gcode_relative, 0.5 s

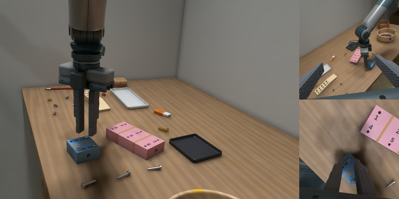R 578 -428 58, -1 0 -100, 0 -100 0, 26. L 602 -125 414, 20 -86 -47, -98 -19 -7, 128. Camera 11 -798 392, 89 32 -34, 36 -93 7

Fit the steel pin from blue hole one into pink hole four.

T1 G91 G1 X0.7 Y-0.4 Z-2.6 A0.0 B0.0 C-0.2 S25.9
T2 G91 G1 X0.0 Y0.1 Z0.0
